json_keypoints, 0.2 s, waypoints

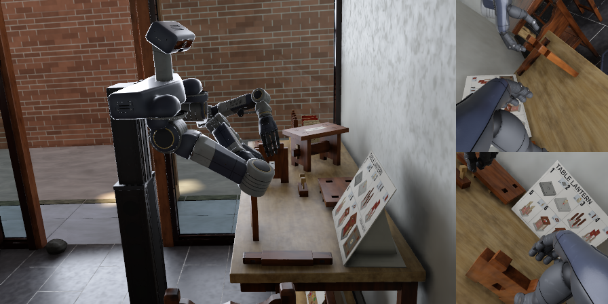R 317 35 1025, 0 0 -100, 98 20 0, 62, tips 15 8 125, 21 85 126, 4 85 125, -12 86 122, -28 88 109. L 379 287 1053, 22 0 -97, 0 100 0, 92, tips 15 6 124, 21 -100 125, 4 -101 125, -12 -101 122, -28 -100 104. Base. Camera 421 -1505 1565, -12 95 -28, 99 10 -6
{"right": {"points": [316.7, 34.7, 1144.9, 276.7, 27.1, 1024.8, 357.1, 43.2, 1025.0], "thumb": [15.0, 8.2, 124.6], "index": [20.8, 85.0, 125.6], "middle": [3.9, 85.1, 125.3], "ring": [-12.2, 86.0, 121.7], "little": [-27.8, 87.7, 109.0]}, "left": {"points": [352.5, 286.9, 1169.7, 379.3, 342.5, 1052.6, 379.1, 230.5, 1052.9], "thumb": [15.3, 6.5, 123.9], "index": [21.0, -100.1, 125.2], "middle": [4.1, -100.9, 125.2], "ring": [-12.4, -101.4, 121.6], "little": [-28.1, -99.9, 104.1]}, "base": [0.0, 0.0, 0.000]}

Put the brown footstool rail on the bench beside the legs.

{"right": {"points": [316.6, 34.6, 1145.3, 276.3, 27.0, 1025.3, 357.0, 42.6, 1025.3], "thumb": [15.1, 7.8, 124.6], "index": [20.7, 85.2, 125.6], "middle": [3.9, 85.0, 125.3], "ring": [-12.2, 85.8, 121.7], "little": [-27.0, 88.1, 109.3]}, "left": {"points": [352.3, 286.8, 1170.1, 379.2, 342.1, 1053.0, 378.9, 230.8, 1053.2], "ring": [-12.5, -101.9, 121.6]}, "base": [-0.1, -0.1, 0.000]}
